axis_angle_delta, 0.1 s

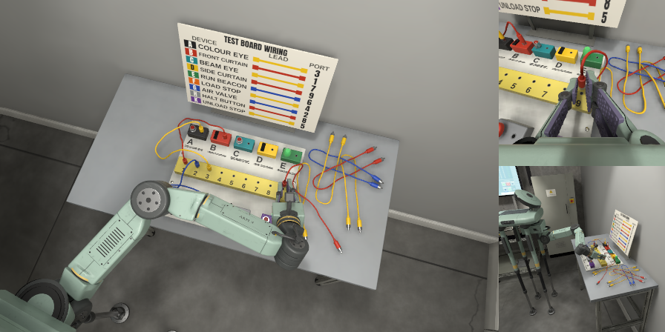R 774 -379 956, 75 34 -57, 41 -91 -1, 13. Base. Camera 447 -425 2020, 31 15 -94, 43 -90 -1

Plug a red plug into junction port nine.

gripper: 0.8
